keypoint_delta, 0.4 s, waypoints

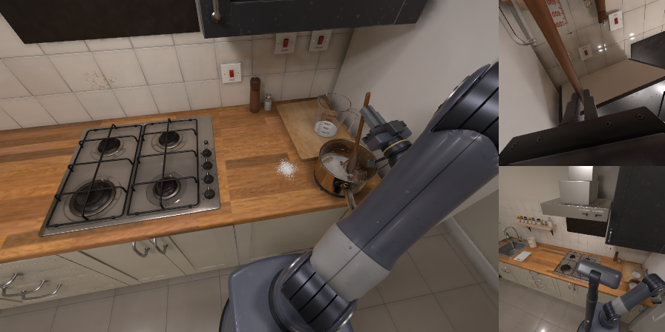R 352 406 527, -34 -19 92, -94 -2 -35, 10. Base. Head -10 52. Camera 675, 0 79 62, 100 0 0

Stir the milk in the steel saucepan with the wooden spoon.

R437501526492499496511500503 B500500500
